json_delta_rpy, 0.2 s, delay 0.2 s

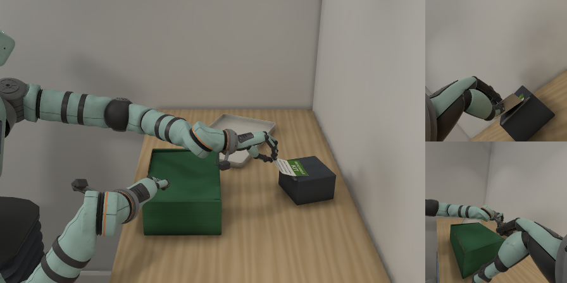R 528 -154 1034, -18 72 -68, 77 53 36, 81, tips 13 -11 103, 18 89 104, 3 90 105. L 815 142 982, 60 23 -77, -72 -28 -64, 0, tips 13 -34 103, 18 -43 104, 4 -46 104. Base. Camera 724 -1119 1627, -4 90 -43, 100 5 0

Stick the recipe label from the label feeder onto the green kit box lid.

{"left": {"position": {"x": -41.5, "y": -8.0, "z": 21.0}, "rotation": {"roll": 0.4, "pitch": -1.7, "yaw": -2.9}, "index": {"index_x": 0.2, "index_y": 1.0, "index_z": -0.2}}}
